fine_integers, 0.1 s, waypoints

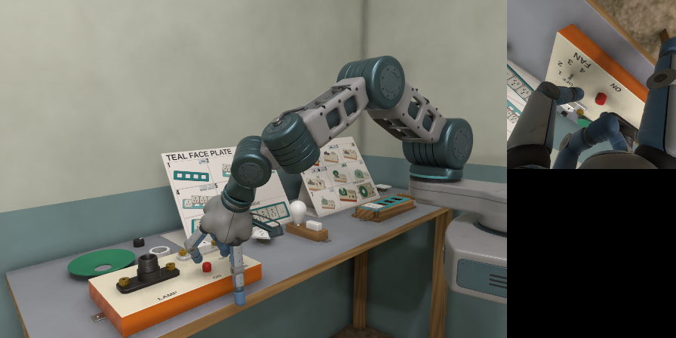R 579 346 80, 55 -15 -82, 31 95 4, 44, tips 0 -30 157, 124 0 138, 0 33 158, 24 0 98. Base. Camera 66 861 374, 60 -78 -15, -79 -61 -2
57893,34603,7954,4138,25010,-749,4364,0,-2978,15724,12420,0,13797,0,3286,15806,2377,0,9841,0,0,0

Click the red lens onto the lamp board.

57469,32546,7888,4138,25015,-748,4305,0,-2904,15737,12454,0,13680,0,3296,15801,2380,0,9817,-13,2,10
